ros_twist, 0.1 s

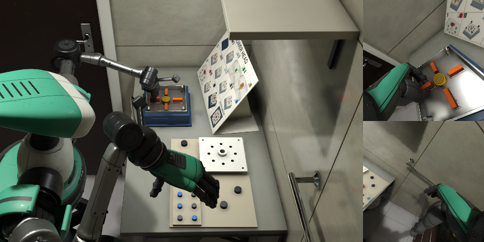R 439 -272 485, 0 0 -100, 100 0 0, 96, tips 15 -12 123, 21 106 124, 4 106 125, -13 107 122, -28 104 102. L 334 517 74, 0 3 -100, 4 -100 -3, 7, tips 15 -35 124, 24 -57 125, 7 -58 125, -10 -42 56, -22 -42 51. Base. Camera 427 -762 1154, 1 72 -69, 100 -1 1

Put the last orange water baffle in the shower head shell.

right_twist: {linear: {x: 0.000, y: 0.000, z: 0.000}, angular: {x: 0.00, y: 0.00, z: 0.00}}
right_gripper: {position: 0.096}
right_thumb: {thumb_x: 0.000, thumb_y: 0.000, thumb_z: 0.000}
right_index: {index_x: 0.000, index_y: 0.000, index_z: 0.000}
right_middle: {middle_x: 0.000, middle_y: 0.000, middle_z: 0.000}
right_ring: {ring_x: 0.000, ring_y: 0.000, ring_z: 0.000}
right_little: {little_x: 0.000, little_y: 0.000, little_z: 0.000}
left_twist: {linear: {x: 0.004, y: 0.000, z: -0.011}, angular: {x: 0.00, y: 0.00, z: 0.00}}
left_gripper: {position: 0.000}
left_thumb: {thumb_x: 0.000, thumb_y: 0.000, thumb_z: 0.000}
left_index: {index_x: 0.000, index_y: 0.000, index_z: 0.000}
left_middle: {middle_x: 0.000, middle_y: 0.000, middle_z: 0.000}
left_ring: {ring_x: 0.000, ring_y: 0.000, ring_z: 0.000}
left_little: {little_x: 0.000, little_y: 0.000, little_z: 0.000}
cmd_vel: {linear: {x: 0.000, y: 0.000}, angular: {z: 0.00}}
